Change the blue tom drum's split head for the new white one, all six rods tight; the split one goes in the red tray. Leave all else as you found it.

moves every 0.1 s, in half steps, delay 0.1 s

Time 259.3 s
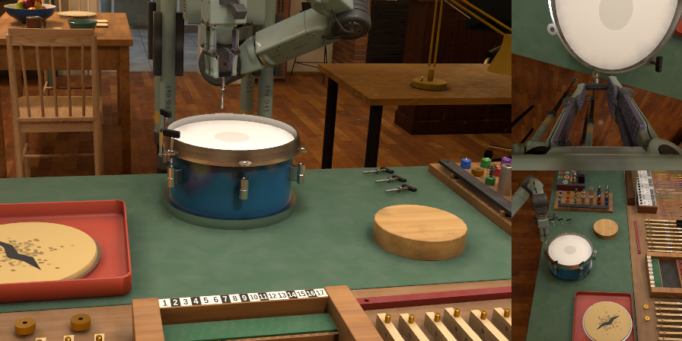C520 R488575628500600499412500453035e561548671

R500536502
R500524498
R500512500
hold
R500500500
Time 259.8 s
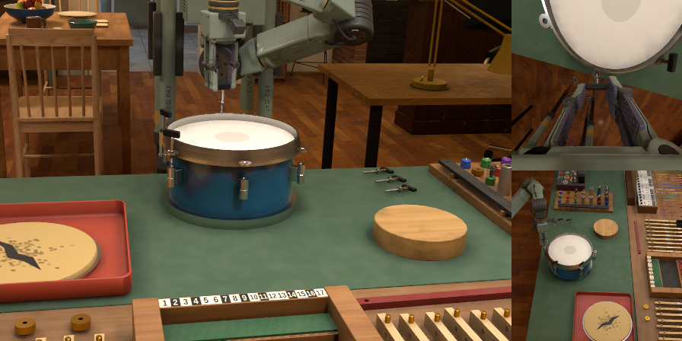C520 R488582629500600500412500453035e562552671

hold
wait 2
R500518500
R500534500
R500536500e508514503
R500526500
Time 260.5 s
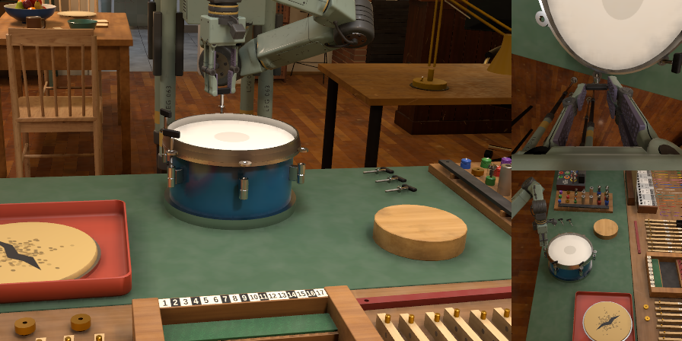C520 R488586629500600500412500453035e563554671

R500520500
R502518500500508500500
R504512500500544500500e504504506
R504504502500582500500e503498508
R504502500500604500500e502500504
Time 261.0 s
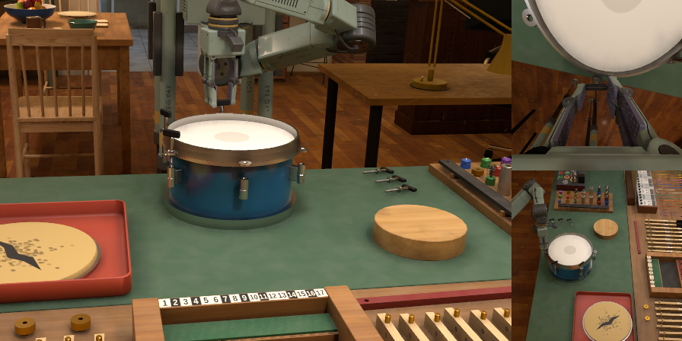C520 R489590629500600500404500472035e564555671

R504500500500600500500e502500504
R504500500500566500500
R502500500500526500500
Re500498502
hold
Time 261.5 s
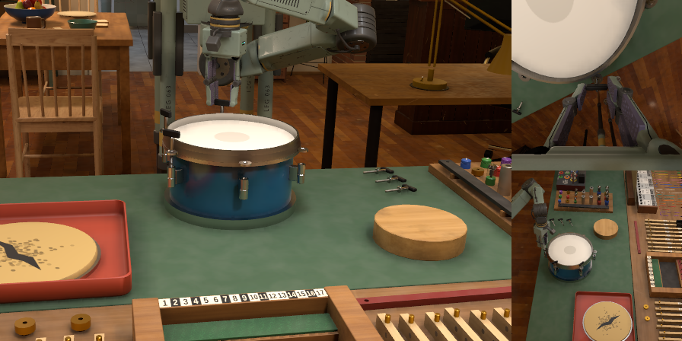C520 R489590629500600500404500529035e564556671

R500500500500500500500
R500500500500500500513
hold
hold
hold
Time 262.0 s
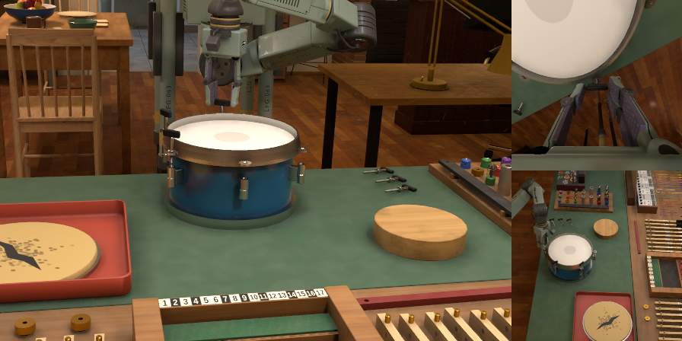C520 R489590629500600500404500529046e564556672

hold
hold
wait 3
R490508477
R479516459
R464514470
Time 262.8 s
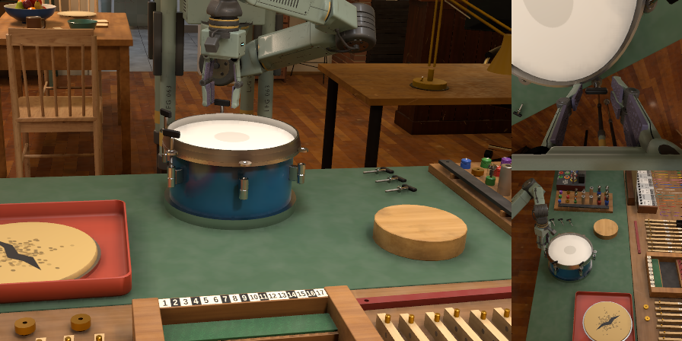C520 R487592625500600500404500529048e562556668

R454504497e476480472
R451498513e474474478
R453500519e479482479
R471502522e489490493
R494500528
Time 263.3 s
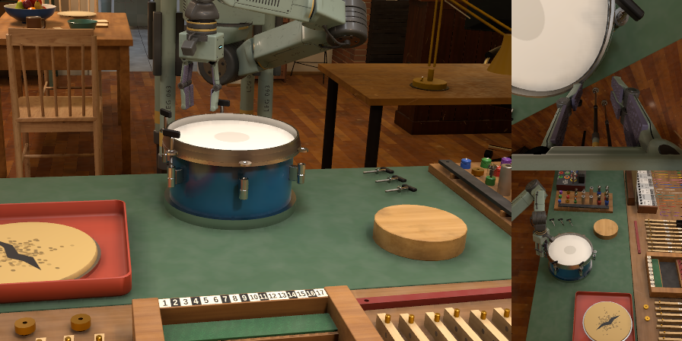C520 R476593627500600500404500529048e557552662

R511498545
R522500555
R528500536e524510534
R533500508e518510527
R539500487e518516523
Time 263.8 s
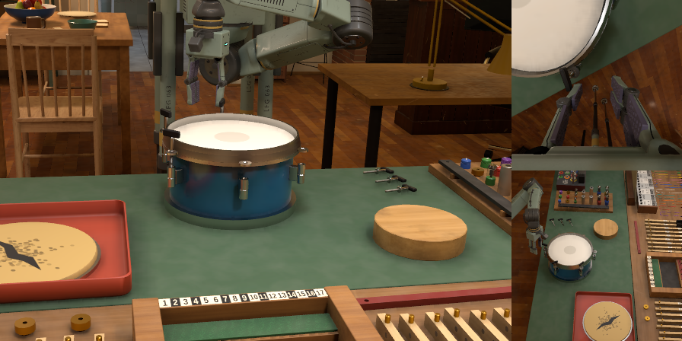C520 R481592636500600500404500529048e562554669

R543500481e517522519
R530500476e506512506
R508500469e495500490
R489500455e482492469
R478500445e473490458
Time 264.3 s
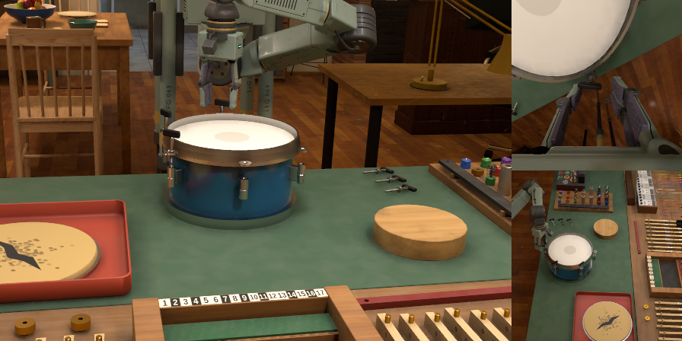C520 R486592629500600500404500529048e563556669

R471500462
R469500492
R461500511
R457500519
R470500524e490484495
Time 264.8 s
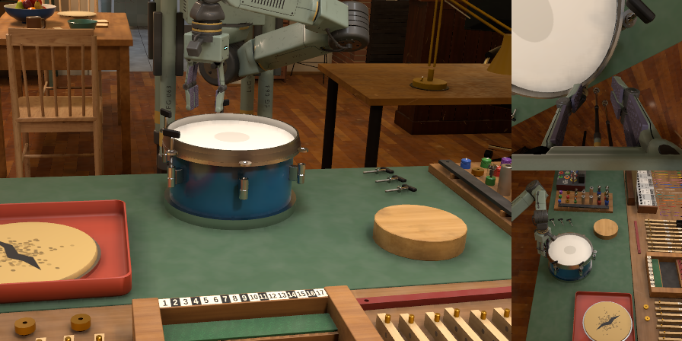C520 R478592626500600500404500529048e557553661

R492500531
R511500545
R522500557
R529498538e524510536
R531500510e518510527
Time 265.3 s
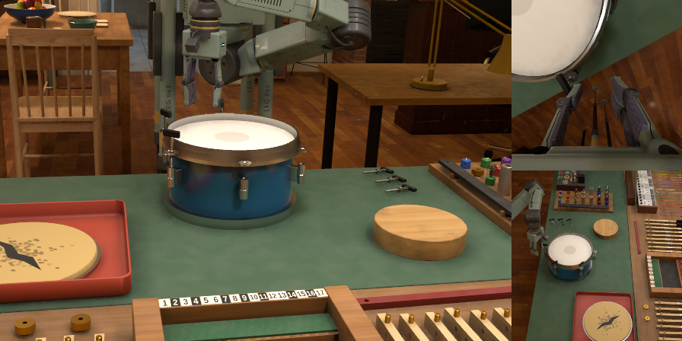C520 R480592636500600499404500529048e561554668

R537500488e517516521
R543500479e517520519
R530500474e509514507
R510502469e495504490
R489500455e482494469
